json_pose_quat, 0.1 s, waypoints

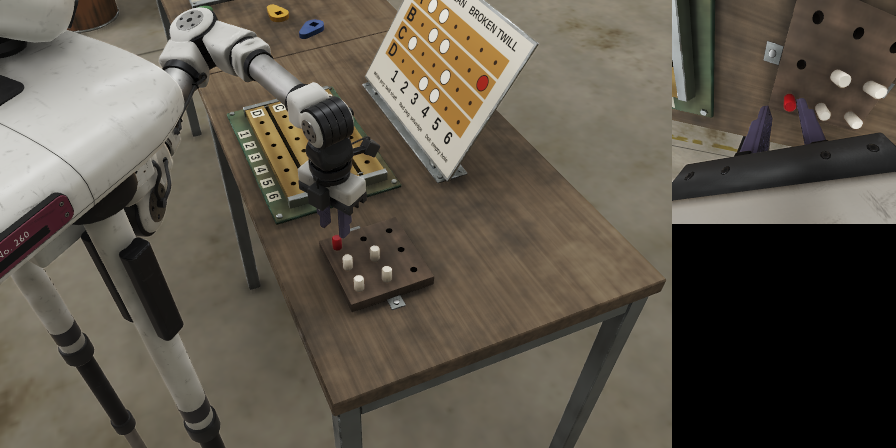R 464 -238 931, 0 0 -100, -15 -99 0, 33. Base. Camera -183 -671 1722, 58 39 -71, 51 -86 -5
{"arm": {"position": [0.464, -0.238, 0.931], "rotation": [0.002, -0.997, 0.073, -0.001], "gripper": 0.033}, "base": [0.000, 0.000, 0.000]}

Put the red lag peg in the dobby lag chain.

{"arm": {"position": [0.457, -0.242, 0.901], "rotation": [0.002, -0.997, 0.075, 0.003]}, "base": [0.000, 0.000, -0.001]}
